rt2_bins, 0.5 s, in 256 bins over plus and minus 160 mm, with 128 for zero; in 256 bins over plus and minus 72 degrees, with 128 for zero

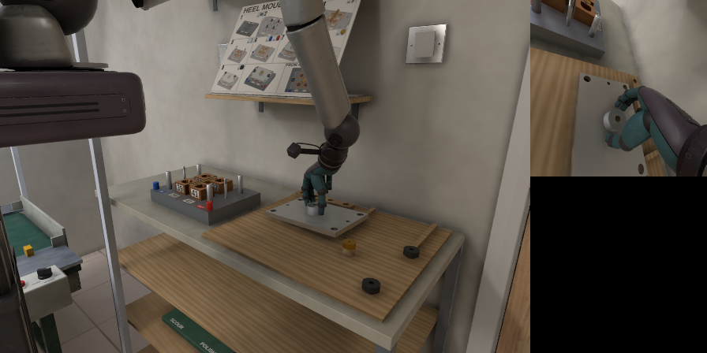R 593 23 49, 1 -5 -100, 38 92 -4, 56, tips 15 11 124, 24 82 125, 6 82 125, -10 40 66, -21 39 60. Base. Camera -9 -557 380, 58 76 -29, 80 -60 -1

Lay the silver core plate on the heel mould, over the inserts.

0 128 128 127 127 128 128 123 128 133 128 128 124 128 128 124 128 128 128 128 128 128 128 128 128 128
